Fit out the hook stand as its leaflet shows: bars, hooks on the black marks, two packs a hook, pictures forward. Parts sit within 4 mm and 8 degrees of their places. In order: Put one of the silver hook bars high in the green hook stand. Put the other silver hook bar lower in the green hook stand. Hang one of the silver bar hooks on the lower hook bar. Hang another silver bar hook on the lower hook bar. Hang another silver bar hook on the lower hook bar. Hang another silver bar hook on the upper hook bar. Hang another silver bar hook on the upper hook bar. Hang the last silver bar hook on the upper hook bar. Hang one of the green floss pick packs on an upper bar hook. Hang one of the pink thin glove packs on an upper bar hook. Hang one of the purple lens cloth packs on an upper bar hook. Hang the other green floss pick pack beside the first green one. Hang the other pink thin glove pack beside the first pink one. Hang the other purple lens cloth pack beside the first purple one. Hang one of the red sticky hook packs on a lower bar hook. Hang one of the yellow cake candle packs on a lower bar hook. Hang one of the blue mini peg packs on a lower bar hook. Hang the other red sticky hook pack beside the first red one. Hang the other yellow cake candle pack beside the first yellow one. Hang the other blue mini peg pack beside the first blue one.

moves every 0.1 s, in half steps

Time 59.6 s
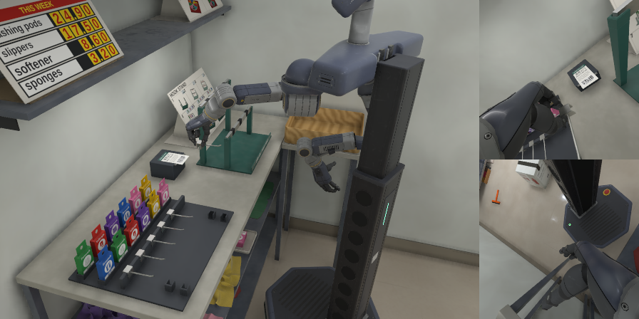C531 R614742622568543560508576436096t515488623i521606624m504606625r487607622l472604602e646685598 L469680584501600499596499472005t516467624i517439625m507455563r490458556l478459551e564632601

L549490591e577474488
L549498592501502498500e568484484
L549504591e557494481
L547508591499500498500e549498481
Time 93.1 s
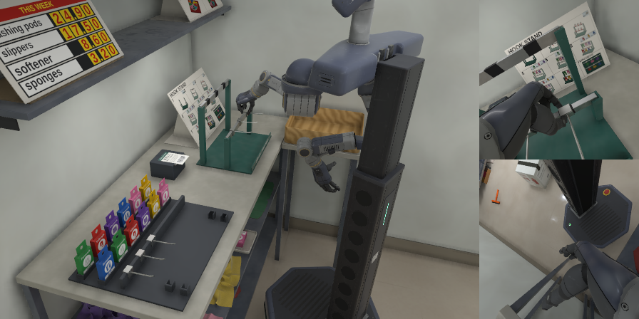C531 R614742622568543560508576436096t515488623i521606624m504606625r487607622l472604602e646685598 L512695689503598522596504471008t515469624i515438625m507455563r490457556l478458551e568642597

Lt500503500i500497500
Lt500504500i500497500
Lt500506500i499494500m500500503r500501502l500500502
Lm500502507r500502506l501502505
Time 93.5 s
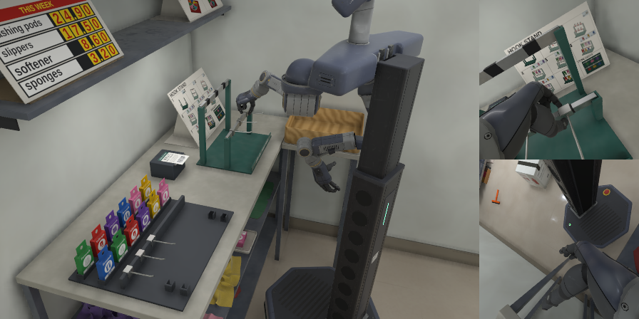C531 R614742622568543560508576435096t515488623i521606624m504606625r487607622l472604602e646685598 L513696689503598521595504471015t515474624i515433625m507455564r490458557l478458552e568643597

Lm500501506r500501504l501503505
Li500499500m500503505r500503504l501502505
L499496498m500501504r500502504l500500503
L499482498l500500502
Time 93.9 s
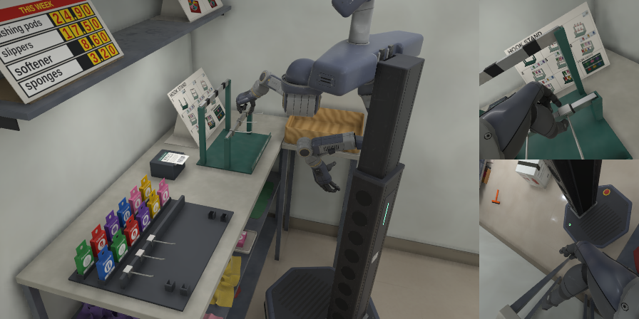C531 R614742622568543560508576435096t515488623i521606624m504606625r487607622l472604602e646685598 L512695689503598521595504471017t515476624i515430625m507458571r490461563l478460558e568642597

L499468496l500500502
L496466486m499499502r500499502e519486501
L493470473496500501500
L485474452492500502500
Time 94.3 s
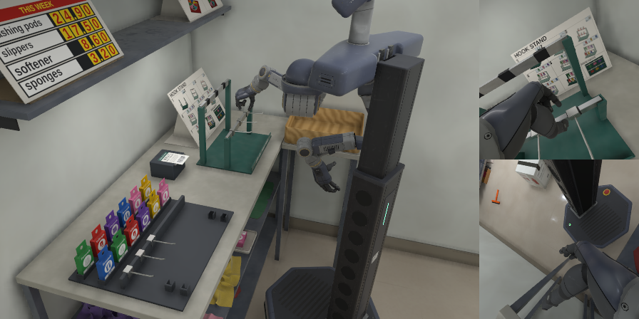C531 R614742622568543560508576435096t515488623i521606624m504606625r487607622l472604602e646685598 L511688685503598520595504470017t515476624i515430625m506457573r490460565l478461559e572640597

L476476432488500501500
L471478415486498502500m500500501
L469476405486498502500e536498486
L467480399486500502500
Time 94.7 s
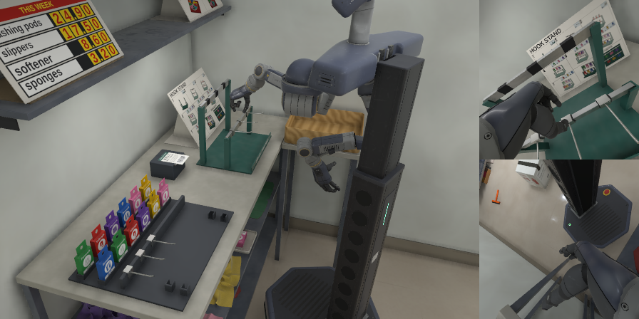C531 R614742622568543560508576436096t515488623i521606624m504606625r487607622l472604602e646685598 L505683666501599510596502471017t515476624i515430625m506457574r490460566l478461559e580641594

L465482400486500502500
L465484400488498501500
L463486400490498501500e516502492
L463488400492500502500e513500493
